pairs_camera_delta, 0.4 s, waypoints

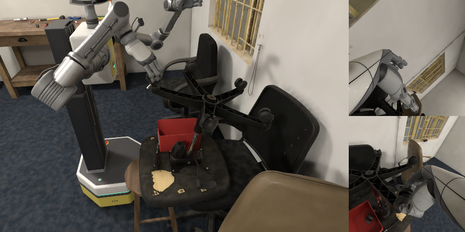R -83 -171 899, 24 63 74, 59 51 -63, 42, tips 14 22 134, 25 79 135, 7 80 135, -10 80 131. L 78 -625 1218, 0 56 -83, -98 18 12, 104, tips 9 10 133, 25 -112 135, 7 -113 135, -11 -113 131. Camera 1545, 0 -82 -58

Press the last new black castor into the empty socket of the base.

R: position x=+0 y=+0 z=+0 grip=-15 thumb thumb_x=+3 thumb_y=+39 thumb_z=-14 index index_x=-2 index_y=-22 index_z=-6 middle middle_x=-1 middle_y=-13 middle_z=-4 ring ring_x=-1 ring_y=-7 ring_z=-1 | L: position x=+0 y=+0 z=+0 rotation rx=+0.0 ry=+0.0 rz=-0.1
